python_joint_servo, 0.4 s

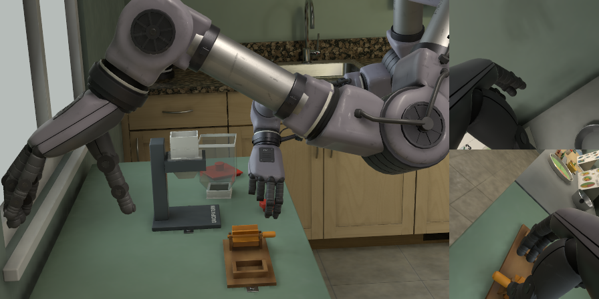R joints -15 21 101 57 -79 -93, 300 -286 102, 10 -2 -99, 0 100 -2, 37, tips 15 21 124, 23 73 126, 5 73 125, -11 40 66, -27 38 59. L joints 27 26 95 26 -84 2, 592 425 389, 0 0 -100, -100 0 0, 96, tips 15 12 123, 26 -105 124, 5 -106 125, -16 -106 122, -40 -102 103. Torso joints 733. Base. Camera 445 1163 660, -3 -96 -28, -100 4 -4
right.servo_j([-0.254, 0.369, 1.763, 0.991, -1.387, -1.621])
right.gripper.move(0.037)
right.move_thumb(0.015, 0.021, 0.124)
right.move_index(0.023, 0.073, 0.126)
right.move_middle(0.005, 0.073, 0.125)
right.move_ring(-0.011, 0.040, 0.066)
right.move_little(-0.027, 0.038, 0.059)
left.servo_j([0.475, 0.459, 1.654, 0.454, -1.474, 0.038])
left.gripper.move(0.096)
left.move_thumb(0.015, 0.012, 0.123)
left.move_index(0.026, -0.105, 0.124)
left.move_middle(0.005, -0.106, 0.125)
left.move_ring(-0.016, -0.106, 0.122)
left.move_little(-0.040, -0.102, 0.103)
torso.move(0.733)
base.move(0.000, 0.000, 0.000)

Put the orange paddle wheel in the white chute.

right.servo_j([-0.203, 0.318, 1.603, 0.964, -1.337, -1.722])
right.gripper.move(0.030)
right.move_thumb(0.015, 0.025, 0.124)
right.move_index(0.023, 0.068, 0.126)
right.move_middle(0.005, 0.068, 0.125)
right.move_ring(-0.011, 0.040, 0.067)
right.move_little(-0.027, 0.038, 0.060)
